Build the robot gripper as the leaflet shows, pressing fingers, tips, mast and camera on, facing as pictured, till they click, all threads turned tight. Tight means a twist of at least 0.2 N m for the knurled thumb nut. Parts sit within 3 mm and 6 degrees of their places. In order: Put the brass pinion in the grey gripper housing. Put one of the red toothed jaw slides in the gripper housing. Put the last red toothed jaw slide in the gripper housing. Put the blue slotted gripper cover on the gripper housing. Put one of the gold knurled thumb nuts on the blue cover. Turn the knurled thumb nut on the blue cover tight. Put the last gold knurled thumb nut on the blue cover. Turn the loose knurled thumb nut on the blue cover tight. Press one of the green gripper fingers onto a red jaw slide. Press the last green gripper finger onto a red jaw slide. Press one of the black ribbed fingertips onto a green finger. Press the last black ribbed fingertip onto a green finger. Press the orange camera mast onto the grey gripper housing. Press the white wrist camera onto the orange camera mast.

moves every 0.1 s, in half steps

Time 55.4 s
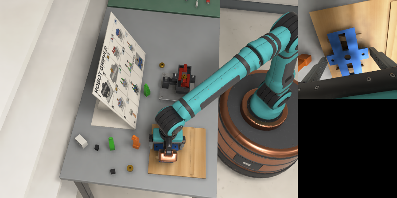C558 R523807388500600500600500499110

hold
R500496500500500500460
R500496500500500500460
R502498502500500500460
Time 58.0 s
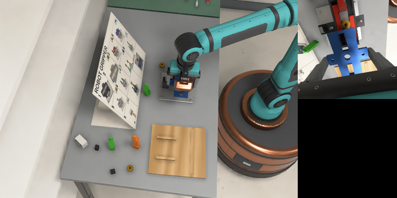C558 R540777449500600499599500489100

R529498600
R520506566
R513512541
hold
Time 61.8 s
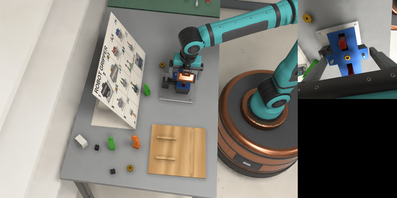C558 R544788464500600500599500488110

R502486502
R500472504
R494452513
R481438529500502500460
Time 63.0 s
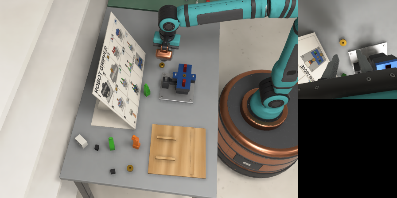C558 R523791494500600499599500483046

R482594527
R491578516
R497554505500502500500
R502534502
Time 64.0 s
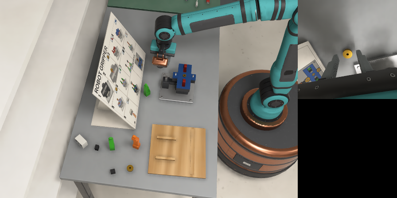C558 R521806497500600500598500481046

R502508498
R502518498
R502524498
R502520498
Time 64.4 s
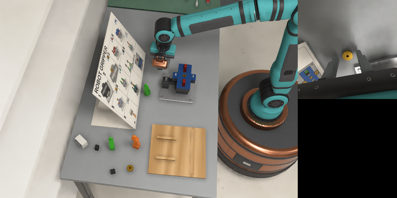C558 R521809497500600500598500481046

R502514498
R502508498
R502504500500500502500
hold
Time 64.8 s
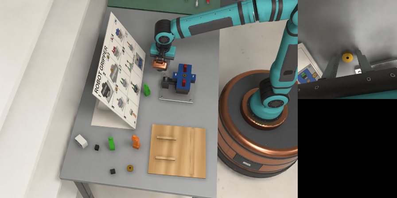C558 R521811497500600500598500481046

hold
R502498500500500500460
R502498500500500500460
R502498500500500500462
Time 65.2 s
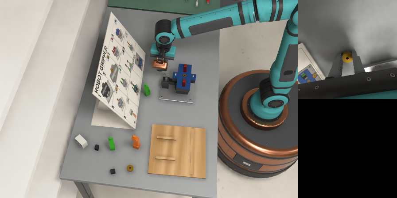C558 R521811497500600500598500481024

hold
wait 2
R502484498
R504468497500498500500
R502436491500488500500
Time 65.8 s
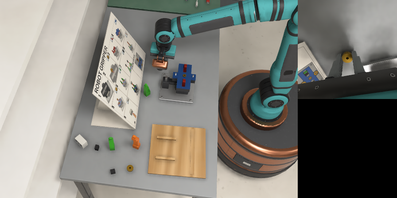C558 R521808496500600500598500482024

R505410483500474500500
R509392460500454500500
R517386439500440500500
R532394418500430500500
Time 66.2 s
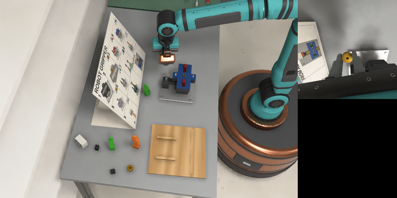C558 R523790489500600500599500511024

R547408406500426500500
R567428402500426500500
R584444403500426500500
R599466414500430500500
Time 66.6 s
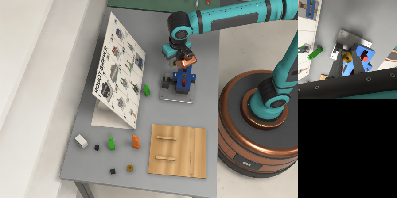C558 R535777472499600501584500554024

R605484428498434499500
R598502449498444499500
R582514468500458497500
R554522484500476497500
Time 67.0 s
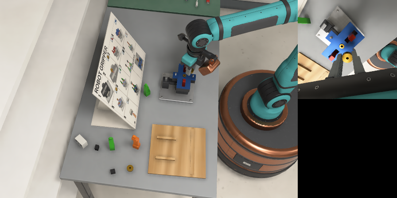C558 R551778463499600500563500578024

R532520494
R514514499500496500500
hold
hold
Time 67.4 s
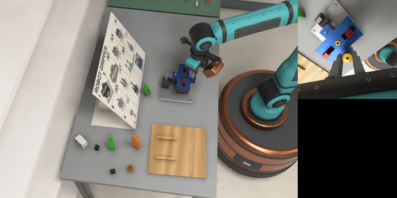C558 R553781463500600500560500580024

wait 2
R501500502499500498500
R501504502
R501508502
R503508500
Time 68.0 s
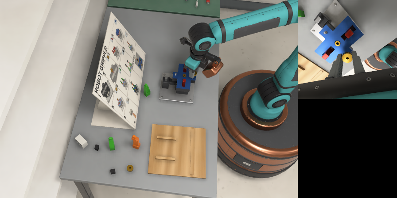C558 R553781463501600500560500580024

R503508500
R502510499
R502510499
R503510500
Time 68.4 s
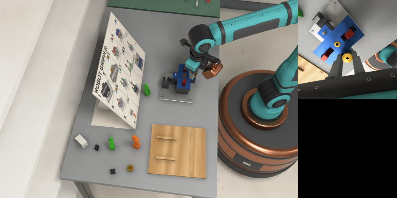C558 R553784463500600500560500580024

R503506500498500501500
hold
hold
hold
R500500500500524500500
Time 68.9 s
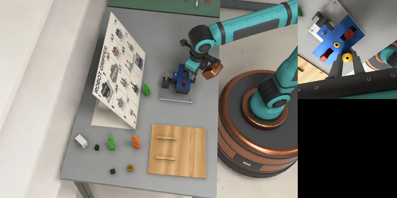C558 R553784463500600500560500580024

R500500500500550500500
R500500500500584500500
R501500501500604500500
R502500501500618500500
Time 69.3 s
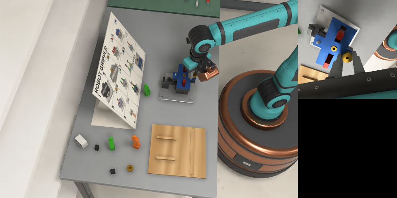C558 R553784463500600500588500548024

R502500501500624500500
R502500501500624500500
R502500500500624500500
R502500500500624500500
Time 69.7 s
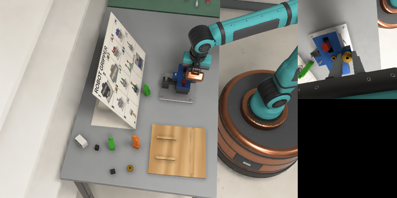C558 R553784463500600500597500474024

R502500499500624500500
R503500501500624500500
R503500500500622500500
R501500501500622500500
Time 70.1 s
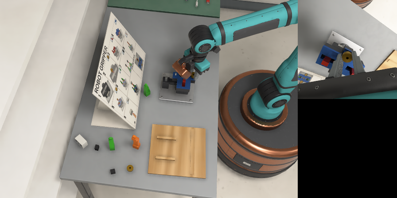C558 R553784463500600500551500414024

R502500501500622500500
R502500501501624498500
R502500500500624498500
R502500500500624500500
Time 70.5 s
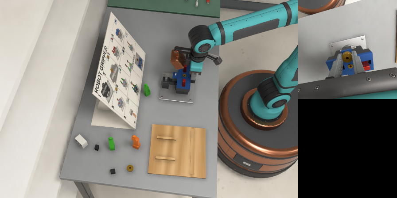C558 R553784463501600499477500403024

R502500500500624500500
R502500499500622500500
R502500499500622500500
R503500500501622499500
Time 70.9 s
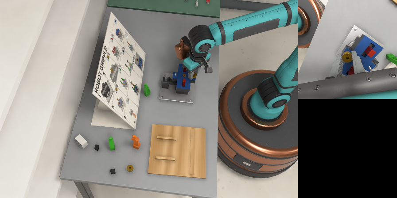C558 R553784463500600499416500445024

R503500499501624498500
R502500501501624498500
R502498500500624500500
R502498500500622500500
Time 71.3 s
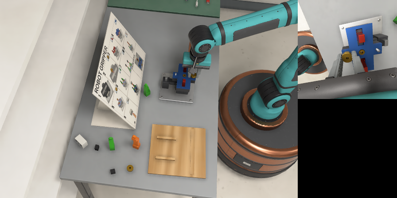C558 R553784463500600500402500519023

R502498500500620500500
R502498499499610498500
R502498499499594498500
R501498499499570499500
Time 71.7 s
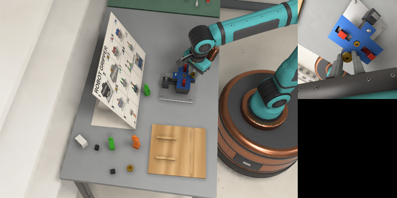C558 R553784463500600500437500577023

R502498501500548500500
R502498501500526500500
hold
hold
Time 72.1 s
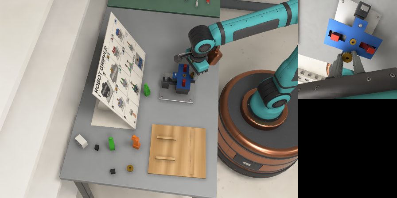C558 R553784463500600500455500589023

hold
R502498501500500500511
hold
hold
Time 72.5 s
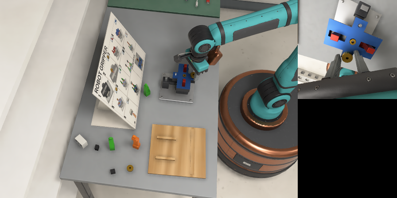C558 R553785463500600500455500589034

hold
R501498498
hold
R501496498502488501500
R502496501501466503500
R502496501499432502500
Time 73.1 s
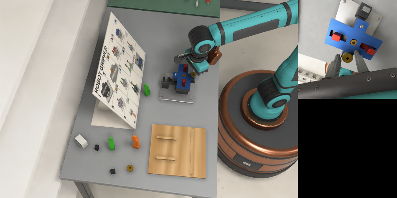C558 R553784463500600500449500586034

R502498501500402500500
R501498498500380500500
R501498499500370500500
R503498501500368500500
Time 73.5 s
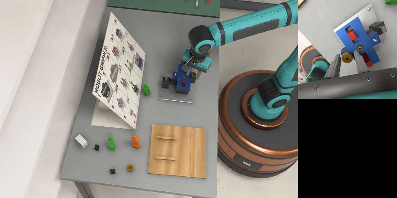C558 R553784462500600500406500535034

R503498501500368500500
R502498502500368502500
R502498500500368502500
R502498501500368500500
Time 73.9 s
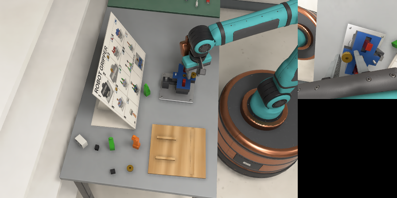C558 R553784463500600500411500455034

R502498501500368500500
R502498501500368500500
R503498500498368501500
R502498499500368500500
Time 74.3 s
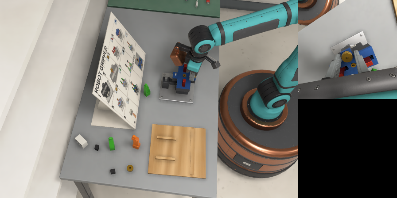C558 R553784463500600500472500404034

R502498499500368500500
R502498500500368500500
R502498500500368500500
R502498501499368502500
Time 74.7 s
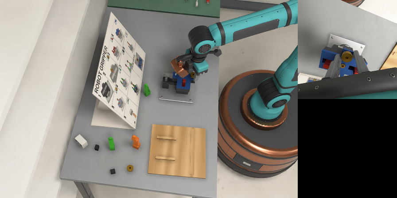C558 R553784462500600500551500414034

R502498501500368500500
R501498501500368500500
R501498502500368500500
R500498500500368500500
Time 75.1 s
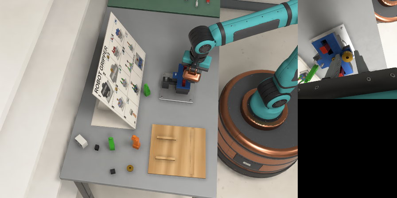C558 R553784463500600500598500479034

R502498502500368498500
R502498500500376498500
R502498500500392500500
R502496501500416500500
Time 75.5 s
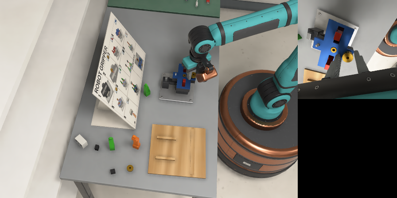C558 R553784463500600500585500553034

R502496501500442500500
R502498501500464500500
hold
hold
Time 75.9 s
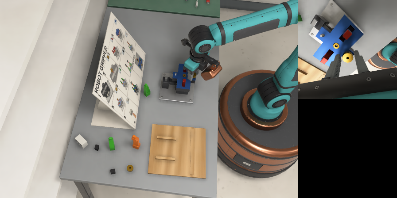C558 R553784463500600500566500575034

hold
R502498499500500500466
hold
hold
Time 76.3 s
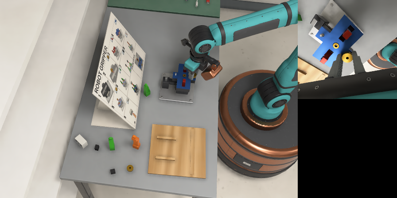C558 R553784463500600500566500575025

hold
R502498499500514500500
R502498499500536500500
R501498499500568500500
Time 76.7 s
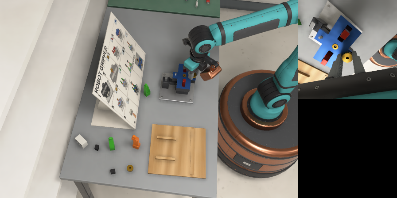C558 R553784463500600500575500566024

R501498499500598500500
R501498498500620500500
R501498498500630500500
R501498498499634502500
